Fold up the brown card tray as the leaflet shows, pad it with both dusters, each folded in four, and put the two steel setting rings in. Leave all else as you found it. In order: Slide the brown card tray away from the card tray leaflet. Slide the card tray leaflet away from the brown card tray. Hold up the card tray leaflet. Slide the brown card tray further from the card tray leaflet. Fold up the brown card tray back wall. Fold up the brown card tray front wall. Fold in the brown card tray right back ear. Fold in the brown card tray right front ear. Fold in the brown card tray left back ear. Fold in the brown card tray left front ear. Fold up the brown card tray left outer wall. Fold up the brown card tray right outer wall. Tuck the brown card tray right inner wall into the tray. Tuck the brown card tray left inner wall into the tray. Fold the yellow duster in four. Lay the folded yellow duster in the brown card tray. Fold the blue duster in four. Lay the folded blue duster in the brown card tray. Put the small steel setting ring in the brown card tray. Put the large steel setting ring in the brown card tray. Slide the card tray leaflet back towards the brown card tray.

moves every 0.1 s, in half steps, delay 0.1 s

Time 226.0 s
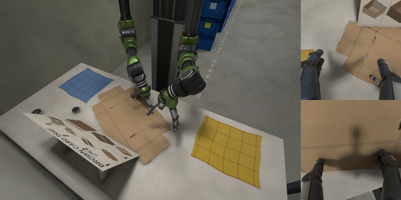C549 R488671384500600500440500580126t500425646i512574647m488574647e462605483 L510640334479593469418500557127t500575645i512426646m488426647e550605424

hold
hold
hold
Rt500502501
Rt500502500
Rm500498501
hold
hold
hold
Rt500503501
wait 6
Ri500497500
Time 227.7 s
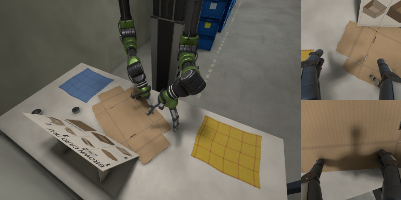C549 R488671384500600500440499580126t500425645i512574646m488574647e462605482 L510640334479593469418500557127t500575645i512426646m488426647e550605424

hold
Rm500497501
Ri500498501
Rt500503502
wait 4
Ri500499501
hold
hold
hold
Rt500502501i500499501
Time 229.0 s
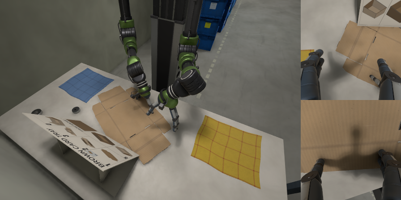C549 R488671384500600500440500580126t500425646i512574647m488574647e462605483 L510640334479593469418500557127t500575645i512426646m488426647e550605424

hold
hold
hold
hold
Ri500499500
hold
hold
Rt500502500
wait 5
Rt500503501
hold
Rt500503502
Ri500499500
hold
Ri500499500
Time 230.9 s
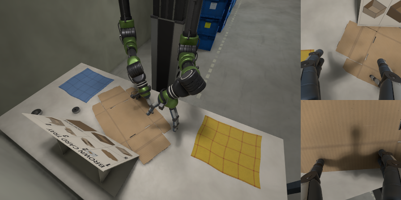C549 R488671384500600500440499580126t500425645i512574647m488574647e462605482 L510640334479593469418500557127t500575645i512426646m488426647e550605424

Ri500499500
Ri500500501m500498501
Ri500500501
hold
Ri500499500
Rt500502501m500497501
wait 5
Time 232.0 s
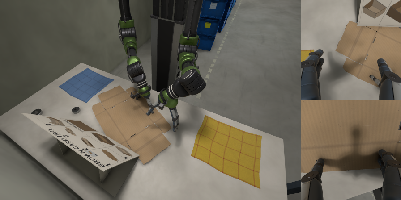C549 R488671384500600500440500580126t500425646i512574646m488574647e462605483 L510640334479593469418500557127t500575645i512426646m488426647e550605424

hold
Rt500502500
hold
hold
Rt500503501
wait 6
Rt500503502
hold
hold
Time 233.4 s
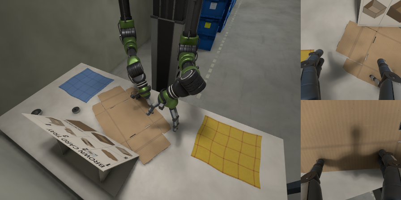C549 R488671384500600500440499580126t500425645i512574646m488574646e462605482 L510640334479593469418500557127t500575645i512426646m488426647e550605424

hold
hold
hold
Rt500502501
hold
hold
hold
Ri500499501
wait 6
Ri500498500
hold
hold
Rt500503500
hold
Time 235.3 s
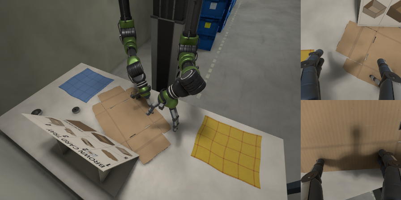C549 R488671384500600500440500580126t500425645i512574646m488574647e462605483 L510640334479593469418500557127t500575645i512426646m488426647e550605424

hold
hold
Rm500497502
Rt500503502
hold
Rm500497501
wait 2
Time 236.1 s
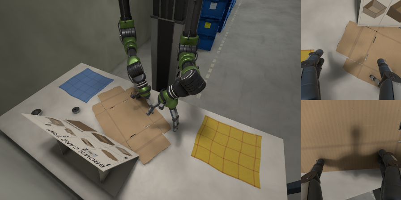C549 R488671384500600500440499580126t500425645i512574646m488574647e462605482 L510640334479593469418500557127t500575645i512426646m488426647e550605424

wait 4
Ri500498502
hold
hold
Ri500498501
hold
Ri500498500m500497500
Rt500502502
hold
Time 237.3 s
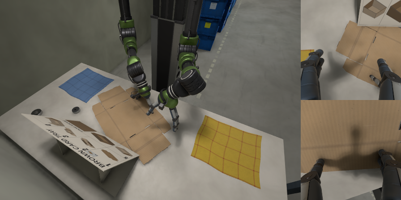C549 R488671384500600500440499580126t500425646i512574647m488573646e462605482 L510640334479593469418500557127t500575645i512426646m488426647e550605424

hold
Rm500498501
Rt500503501
Rt500503500
Rm500498501
hold
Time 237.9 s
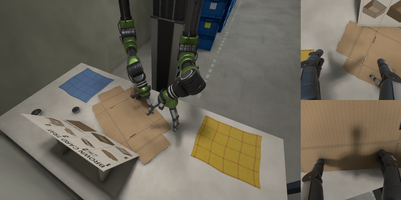C549 R488671384500600500440500580126t500425646i512574646m488573646e462605483 L510640334479593469418500557127t500575645i512426646m488426647e550605424

hold
Rm500498501
hold
Rm500499501
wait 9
Rt500502502
hold
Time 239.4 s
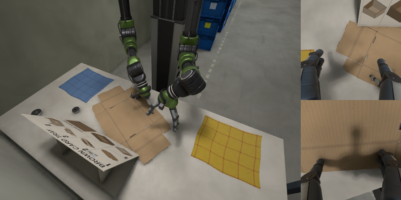C549 R488671384500600500440499580126t500425645i512574646m488574647e462605482 L510640334479593469418500557127t500575645i512426646m488426647e550605424

hold
Rt500502501
Ri500497501
Rt500502500
hold
hold
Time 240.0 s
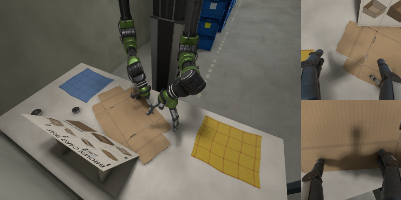C549 R488671384500600500440500580126t500425646i512574646m488574647e462605483 L510640334479593469418500557127t500575645i512426646m488426647e550605424

hold
hold
hold
Ri500498501m500499500
hold
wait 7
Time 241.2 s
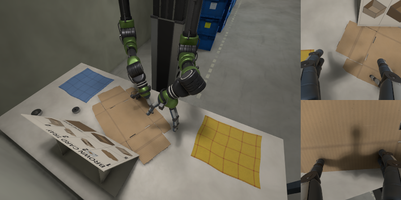C549 R488671384500600500440500580126t500425645i512574647m488574646e462605483 L510640334479593469418500557127t500575645i512426646m488426647e550605424

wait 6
Ri500497501
hold
hold
hold
hold
Rm500500501
hold
hold
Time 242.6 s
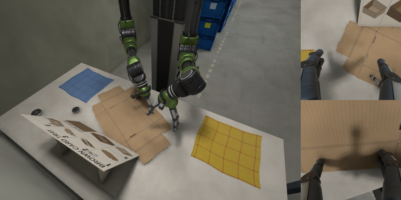C549 R488671384500600500440500580126t500425645i512574646m488574647e462605483 L510640334479593469418500557127t500575645i512426646m488426647e550605424

hold
Rm500499500
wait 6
Ri500498502
Rt500502502
hold
Rt500502501
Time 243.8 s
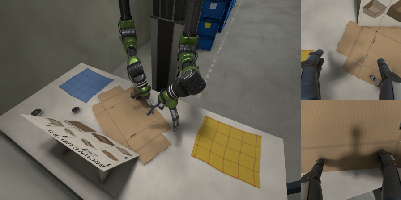C549 R488671384500600500440500580126t500425646i512574647m488574647e462605483 L510640334479593469418500557127t500575645i512426646m488426647e550605424

hold
Ri500498500
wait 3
Rt500502500
Ri500497500
hold
